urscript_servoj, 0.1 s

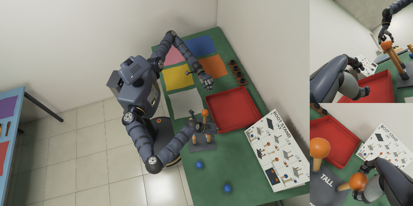R joints 105 47 -107 117 69 -53 50, 520 -113 208, -1 -1 -100, 87 49 -1, 45, tips 15 15 124, 24 75 125, 6 74 125, -10 43 56, -22 42 50. L joints 16 86 -54 115 -143 -32 -147, 443 242 156, 44 -64 -63, -48 43 -77, 44, tips 15 -17 124, 23 -76 125, 6 -77 125, -10 -40 66, -22 -39 59. Torso joints 699. Base. Camera 599 -632 1489, -33 43 -84, 93 31 -21
servoj([1.8330, 0.8146, -1.8726, 2.0359, 1.1995, -0.9305, 0.8749]) # right
rq_move(136) # right
set_thumb([0.015, 0.015, 0.124]) # right
set_index([0.024, 0.075, 0.125]) # right
set_middle([0.006, 0.074, 0.125]) # right
set_ring([-0.010, 0.043, 0.056]) # right
set_little([-0.022, 0.042, 0.050]) # right
servoj([0.2834, 1.4957, -0.9352, 2.0151, -2.5002, -0.5638, -2.5613]) # left
rq_move(138) # left
set_thumb([0.015, -0.017, 0.124]) # left
set_index([0.023, -0.076, 0.125]) # left
set_middle([0.006, -0.077, 0.125]) # left
set_ring([-0.010, -0.040, 0.066]) # left
set_little([-0.022, -0.039, 0.059]) # left
set_torso([0.699])
set_base([0.000, 0.000, 0.0000])

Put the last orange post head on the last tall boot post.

rq_move(104) # right
set_thumb([0.015, 0.007, 0.124]) # right
set_index([0.024, 0.084, 0.125]) # right
set_middle([0.006, 0.084, 0.125]) # right
set_ring([-0.010, 0.041, 0.058]) # right
set_little([-0.022, 0.040, 0.052]) # right
rq_move(137) # left
set_little([-0.021, -0.039, 0.059]) # left
set_base([0.000, 0.000, -0.0004])
